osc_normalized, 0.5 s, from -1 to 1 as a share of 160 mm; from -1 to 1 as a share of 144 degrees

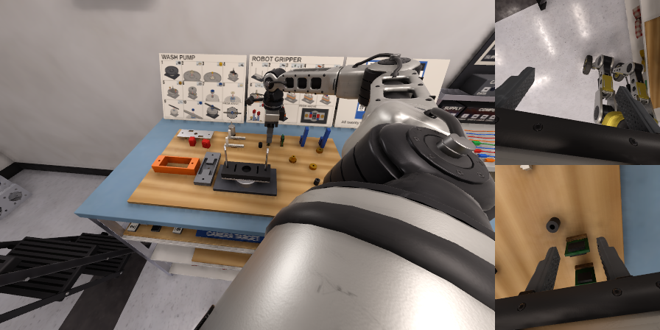R 378 -552 54, 0 0 -100, 55 -84 0, 51. L 288 365 328, 0 0 -100, 0 -100 0, 110. Base. Head -51 45. Camera 92 -63 440, 45 -55 -70, -77 -63 0

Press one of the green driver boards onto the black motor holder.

[-0.001, 0.003, -0.022, 0.000, 0.000, 0.000, 1.00, 0.000, 0.000, 0.000, 0.000, 0.000, 0.000, -1.00, 0.000, 0.000, 0.000, 0.000, 0.000]
